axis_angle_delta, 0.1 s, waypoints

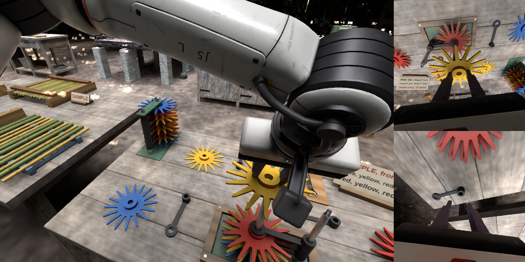R 449 -571 76, -25 -44 -86, 87 -49 0, 46. L 443 -13 259, 50 3 -87, -6 100 0, 41. Base. Camera 153 31 530, 78 30 -55, 35 -94 0

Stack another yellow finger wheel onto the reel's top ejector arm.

right position: 0.0 0.0 0.0; rotation: 0.03 -0.07 -1.00 0.6
left position: -0.9 -0.7 -0.1; rotation: -0.55 0.79 -0.26 0.3; gripper: 3.0
base: 0.0 0.0 0.0
